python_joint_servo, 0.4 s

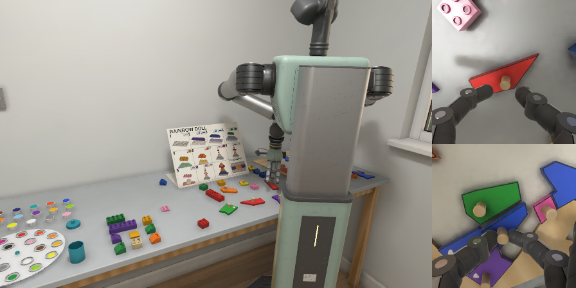R joints 75 28 -98 79 -69 -12 123, 575 -161 47, 7 2 -100, 96 28 7, 8, tips 0 -15 144, 23 86 142, 0 10 147, -23 83 143. L joints 79 17 -117 124 -70 -22 3, 278 72 51, -7 2 -100, 98 -20 -7, 24, tips 0 22 145, 23 -102 129, 0 -20 147, -23 -102 130. Torso joints 781. Base. Camera -989 345 608, 95 1 -30, 2 -100 3
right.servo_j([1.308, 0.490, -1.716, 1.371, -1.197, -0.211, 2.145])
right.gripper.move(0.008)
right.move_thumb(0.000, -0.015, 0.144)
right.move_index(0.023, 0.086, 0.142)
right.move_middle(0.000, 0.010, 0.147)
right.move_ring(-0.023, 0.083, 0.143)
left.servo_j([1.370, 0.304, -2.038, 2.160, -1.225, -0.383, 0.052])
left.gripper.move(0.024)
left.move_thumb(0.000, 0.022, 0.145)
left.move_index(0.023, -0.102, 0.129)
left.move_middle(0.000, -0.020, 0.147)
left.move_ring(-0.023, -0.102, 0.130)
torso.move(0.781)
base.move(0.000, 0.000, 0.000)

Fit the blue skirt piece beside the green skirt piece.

right.servo_j([1.300, 0.487, -1.719, 1.360, -1.187, -0.213, 2.137])
right.gripper.move(0.000)
right.move_thumb(0.000, -0.010, 0.143)
right.move_index(0.023, 0.092, 0.138)
right.move_middle(0.000, 0.001, 0.144)
right.move_ring(-0.023, 0.083, 0.142)
left.servo_j([1.332, 0.302, -2.061, 2.115, -1.195, -0.416, 0.009])
left.move_index(0.023, -0.103, 0.129)
